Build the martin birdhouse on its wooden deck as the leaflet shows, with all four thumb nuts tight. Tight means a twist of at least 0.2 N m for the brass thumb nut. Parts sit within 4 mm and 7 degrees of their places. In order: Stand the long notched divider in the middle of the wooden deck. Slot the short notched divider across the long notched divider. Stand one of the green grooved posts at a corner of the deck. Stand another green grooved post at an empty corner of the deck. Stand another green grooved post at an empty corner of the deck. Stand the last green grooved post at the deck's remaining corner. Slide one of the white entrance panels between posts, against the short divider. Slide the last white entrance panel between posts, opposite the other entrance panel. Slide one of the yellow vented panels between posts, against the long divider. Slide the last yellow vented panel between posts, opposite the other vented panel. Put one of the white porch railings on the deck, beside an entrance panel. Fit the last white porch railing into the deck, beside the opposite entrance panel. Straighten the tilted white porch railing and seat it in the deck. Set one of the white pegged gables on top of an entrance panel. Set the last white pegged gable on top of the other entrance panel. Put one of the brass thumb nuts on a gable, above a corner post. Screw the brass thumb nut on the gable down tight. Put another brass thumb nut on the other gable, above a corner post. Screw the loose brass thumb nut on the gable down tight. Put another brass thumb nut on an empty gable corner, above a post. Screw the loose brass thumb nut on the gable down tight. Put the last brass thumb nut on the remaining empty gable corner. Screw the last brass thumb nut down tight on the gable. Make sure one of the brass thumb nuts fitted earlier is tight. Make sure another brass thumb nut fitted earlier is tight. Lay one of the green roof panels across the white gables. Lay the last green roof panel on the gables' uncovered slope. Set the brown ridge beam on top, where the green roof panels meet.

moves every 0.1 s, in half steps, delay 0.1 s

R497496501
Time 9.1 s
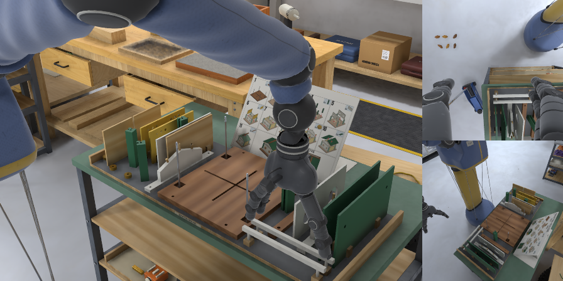C529 R532665464500600501433499574152t500408677i515590678m485590678e469521394

R497498501
Re506502500
Re509498499
Re513496498
Re515494499
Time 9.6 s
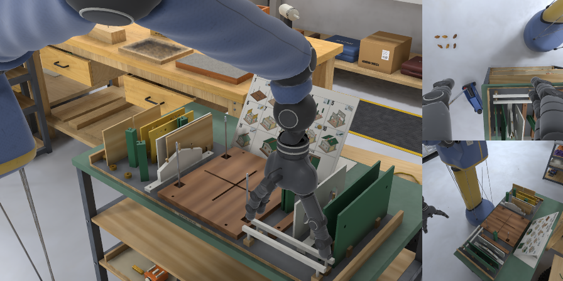C529 R532665464500600501433499574152t500408677i515590678m485590678e470519394

Re515492499
Re515494499
Re513492498
R496496499e513494498
Re511496498
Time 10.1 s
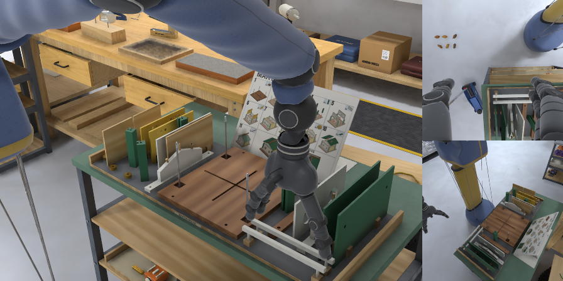C529 R532665464499600501433499574152t500408677i515590678m485590678e474516394

Re509496499
hold
hold
hold
hold
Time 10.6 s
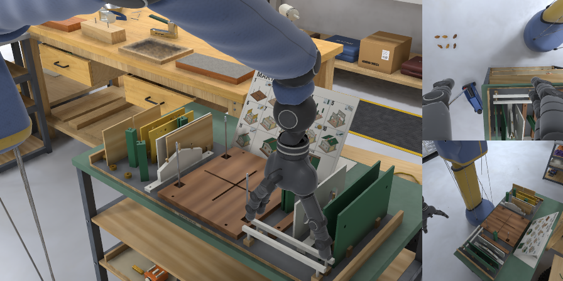C529 R532665464500600501433499574152t500408677i515590678m485590678e474515394

hold
R495482502
R494470504t500501500
R488466517t500506502i500496501m500496501
R481470529t500503500i500497500m500497500
R478482537t500505502i500495502m500495502
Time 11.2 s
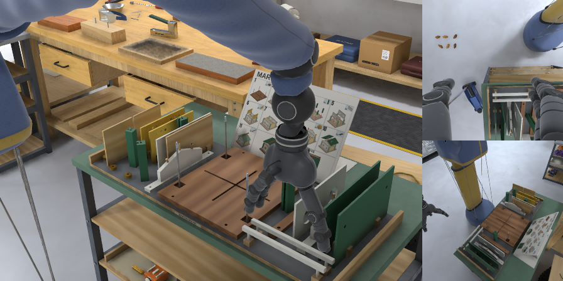C529 R531659467500600501433499574152t500411678i515588679m485588679e473512394

R477496541500498500500t500515504i500489503m500489503
R477502541t500503499i500497499m500497499
R474502544
R471502545t500495496i500502497m500502497
R470502549t500500499i500498499m500498499
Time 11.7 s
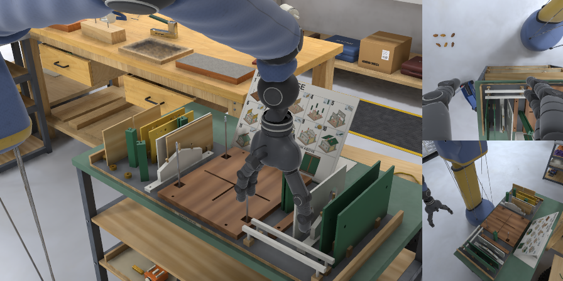C529 R525659478500600501432499574142t500417678i515582679m485582679e477520395

R467502556502498501500t500504500i500496500m500496500
R465504562t500508502i500494502m500494502
R463506563t500519503i500486503m500486503
R465506562499498502500t500502499i500496499m500496499
R474504542t500498498
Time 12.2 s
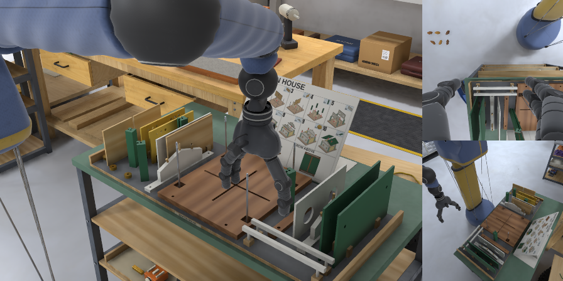C529 R516660494500600502431499573121t500429679i515572680m485572680e485543396

R486500521t500494498i500502498m500502498
R492498512t500497500
R493498508t500508501i500492501m500492501
R493498508t500502500i500499500m500499500
R493498508t500501499i500501500m500501500
